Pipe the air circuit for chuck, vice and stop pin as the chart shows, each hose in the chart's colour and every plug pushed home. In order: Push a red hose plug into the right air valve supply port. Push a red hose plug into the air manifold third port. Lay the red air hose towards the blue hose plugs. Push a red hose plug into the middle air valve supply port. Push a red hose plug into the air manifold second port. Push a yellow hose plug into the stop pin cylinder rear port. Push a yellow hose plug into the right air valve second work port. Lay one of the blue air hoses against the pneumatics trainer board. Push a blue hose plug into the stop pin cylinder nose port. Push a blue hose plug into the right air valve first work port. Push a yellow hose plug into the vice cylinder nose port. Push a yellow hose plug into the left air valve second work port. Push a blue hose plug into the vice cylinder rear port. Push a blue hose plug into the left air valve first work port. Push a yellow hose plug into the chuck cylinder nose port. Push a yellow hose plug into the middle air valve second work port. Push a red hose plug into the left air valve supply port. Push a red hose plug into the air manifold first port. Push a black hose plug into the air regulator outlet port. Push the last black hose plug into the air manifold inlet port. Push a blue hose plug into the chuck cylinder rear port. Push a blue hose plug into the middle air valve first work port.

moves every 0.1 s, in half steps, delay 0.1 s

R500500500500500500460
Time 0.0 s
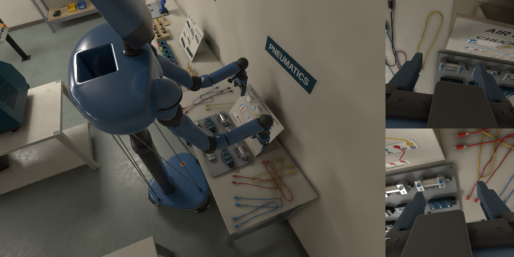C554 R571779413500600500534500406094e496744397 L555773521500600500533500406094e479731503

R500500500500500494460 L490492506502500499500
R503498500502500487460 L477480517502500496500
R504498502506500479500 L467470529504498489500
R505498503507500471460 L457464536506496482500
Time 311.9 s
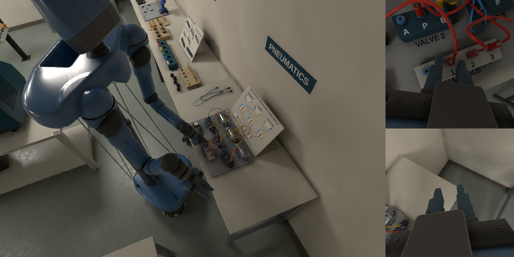C554 R495729326566565462450500413026e410751375 L492819441556582490483500402027e402751500

hold
L498498501
hold
hold
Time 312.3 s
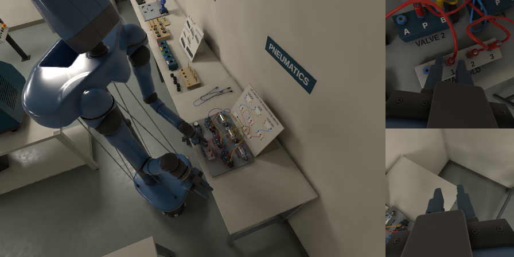C554 R494728326566564462450500413026e410750375 L491819441556582490483500402027e402751500

hold
L491474502500498500500
L481444506497496500500
L473416515494492502500
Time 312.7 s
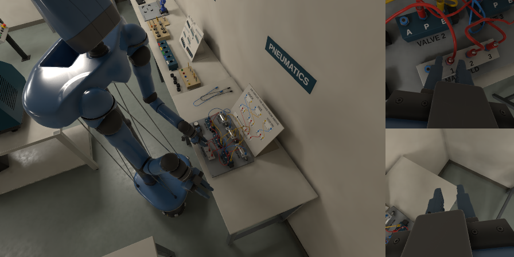C554 R495729326566565462450500413026e410750375 L490813441556582490484499401027e400750502

L473398523490484503500
L479394537484474506500
L488400547478466508500
L500418555472460511500
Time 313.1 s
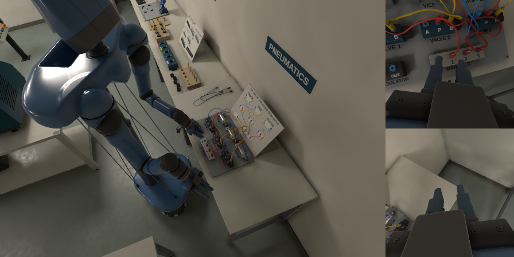C554 R495728326566564462450500413026e410750375 L485790449555583490502486401027e393748507

L512440561471456512500
L520460567471452509500
L525472566470452508500
L529480565470454508500
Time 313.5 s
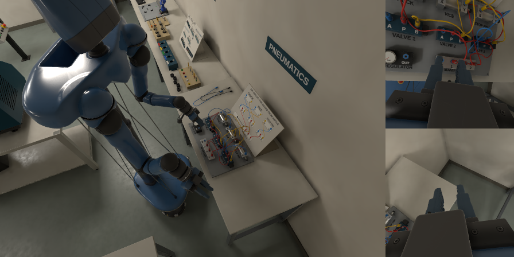C554 R495729326566564462450500413026e410750375 L488780463552585488537465414027e387747502

L532486565471454506500
L533492566471454506500
L533494566470454505500
L535496568470452505500
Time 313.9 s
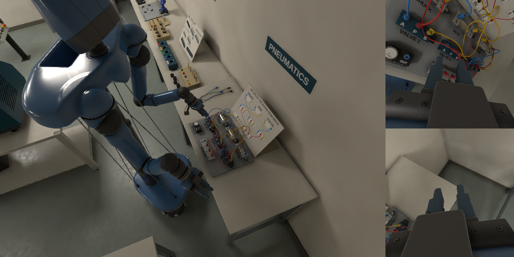C554 R495729326566564462450500413026e410750375 L496777478552584487565450443027e388749492

L535496568471452503500
L535498568470454502500
L535500568469454500500
L536500569469454500500
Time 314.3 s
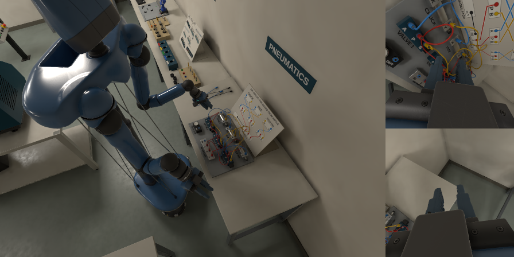C554 R495728326566564462450500413026e410750375 L503777493556582486580442483027e395750486

L534502571472454501500
L534504571470454499500
L537506571469454498500
L537508571469454498500
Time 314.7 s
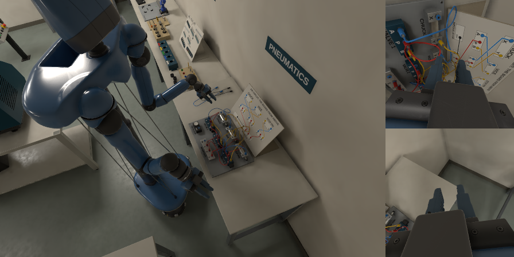C554 R495729326566564462450500413026e410750375 L511778509561578487578443526027e404752486

L534510571470454496500
L534514571470454496500
L536516569469456495500
L536520569469454492500
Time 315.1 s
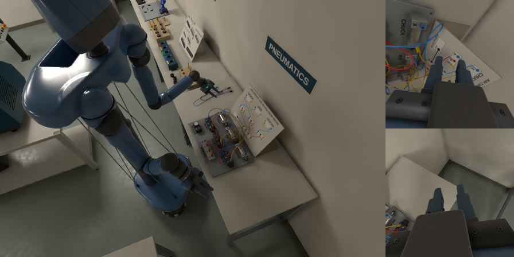C554 R495729326566564462450500413026e410750375 L519781525567573491560452564027e412752490

L533524569469454492500
L535528568469456492500
L536530569471456491500
L536534572470454489500
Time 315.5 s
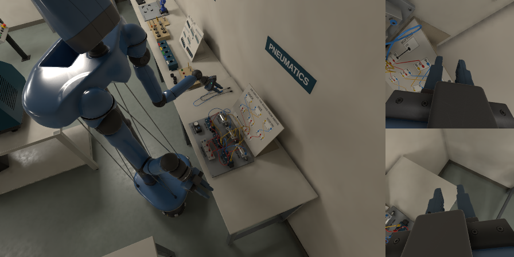C554 R495729326566564462450500413026e410750375 L527787541574567499530468590027e419752495

L535538575471454488500
L539540580470456486500
L540542584471458485500
L540538590477464488500
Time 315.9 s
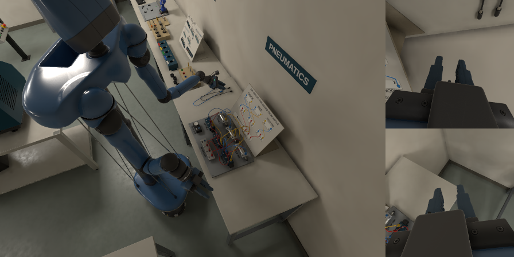C554 R495729326566564462450500413026e410750375 L536796559579560510495490599027e428750503

L539530588482472492500
L530518569489482493500
L518508543
L507502520500498500500
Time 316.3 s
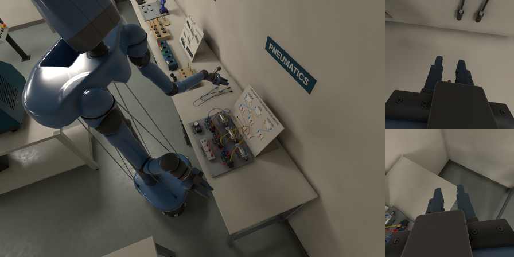C554 R495728326566564462450500413026e410750375 L542801574580557515481500598027e438745513

hold
hold
hold
hold
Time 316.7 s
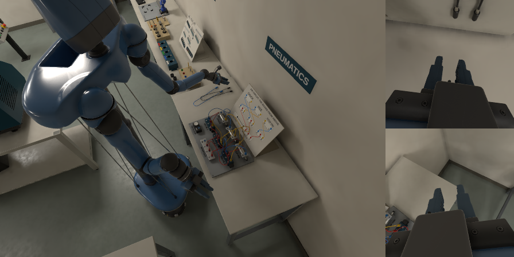C554 R495729326566564462450500413026e410750375 L542801575580557516481500598027e438745514

hold
R500504500 L500504500
R500516500e500516500 L500516500e500516500
R500532500e502534499 L500530500e500534500
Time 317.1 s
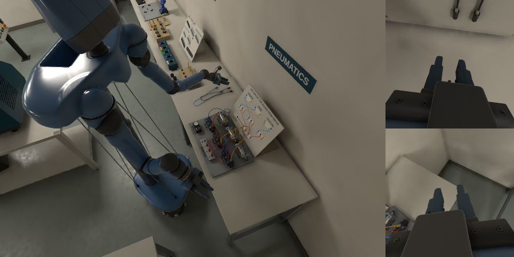C554 R495730326566564462450500413026e409752375 L542803575580558516481500598027e439746514

R500544500e498542501 L500542500e500542500
R500550500e491542505 L501550502e503538503
R500546500e493540504 L501548502e503538503
R500538500e500540500 L498540501e500540500
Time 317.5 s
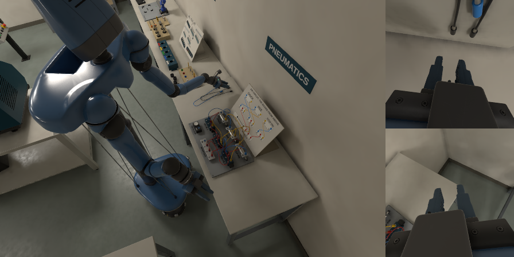C554 R495741326566565462450500413026e408761376 L542813575580558516481500598027e439755514

R500536500e502540499 L500536500e499540498
R499536498e503540497 L499534498e499540498
R499526498e510538494 L500524500e496542495
L500510500
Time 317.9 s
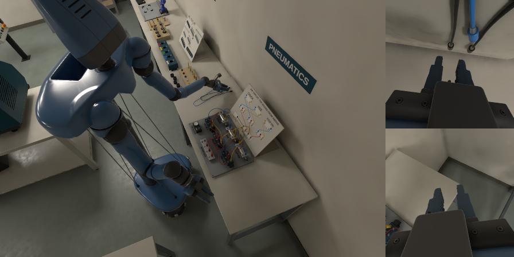C554 R495748326566564462450500413026e409770375 L542820575580558516481500598027e439764514

hold
hold
R498502501
hold
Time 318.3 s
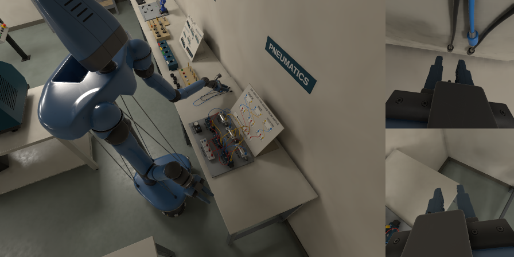C554 R495748326566564462450500413026e410770375 L542821575580558516481500598027e439765514

L503504500500500500496
L521518503500498500500
L535528504
L534528505500498500500
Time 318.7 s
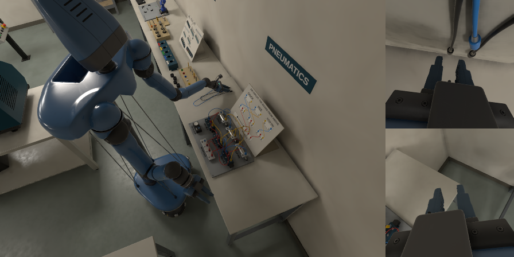C554 R495748326566564462450500413026e410770375 L547824576580557516480500598025e443763517

L522524505
L513518502
L507512502
hold
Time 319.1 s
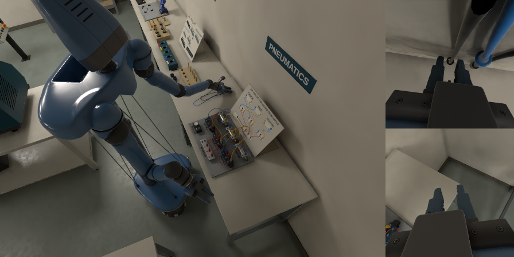C554 R495748326566564462450500413026e410770375 L550828577580557517479500598022e448759520

hold
hold
L500504500500500500478
hold
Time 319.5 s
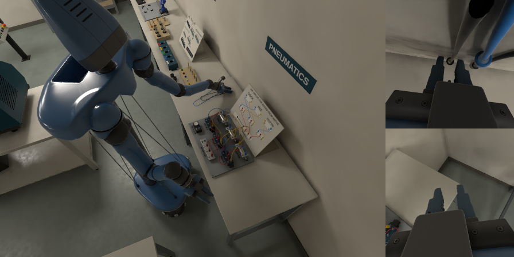C554 R495749326566564462450500413026e410770375 L550828577580557517479500598023e448759520

hold
hold
hold
hold
